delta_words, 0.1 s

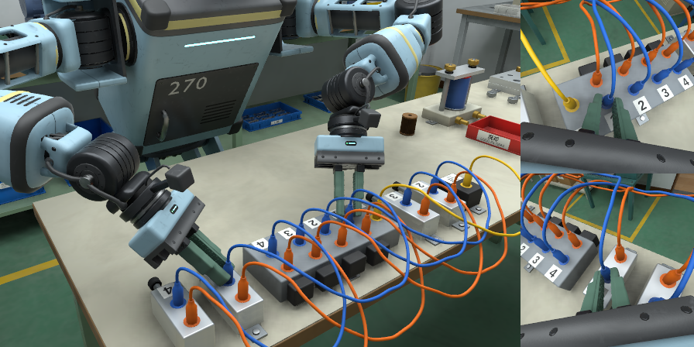R -47 417 505, 72 68 -16, -22 0 -98, 12. L 152 414 661, -2 77 -64, -100 -1 2, 17. Base. Camera 1274, 1 47 88, 100 -1 0

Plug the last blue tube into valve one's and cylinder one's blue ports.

R left 1 tipaway 0 open 15 L down 1 open 4
